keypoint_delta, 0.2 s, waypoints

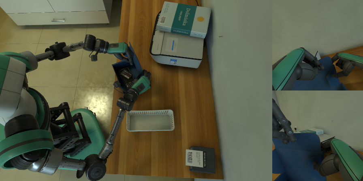R -40 905 483, -3 60 80, 88 -37 31, 7, tips 14 37 122, 23 61 124, 6 58 122, -10 41 60, -21 40 54. L -93 821 512, 46 85 -25, -88 42 -21, 0, tips 16 -53 120, 26 -49 125, 5 -42 119, -10 -43 56, -22 -42 51. Base. Camera 1078, -7 92 39, 100 8 0

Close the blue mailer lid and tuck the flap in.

R501502500506499501493504497t500516495i499491498m499495499r500500500l500500499 L526474494513494502511492501t501511504i500499500m500492504r500501503l501501503 B500500500
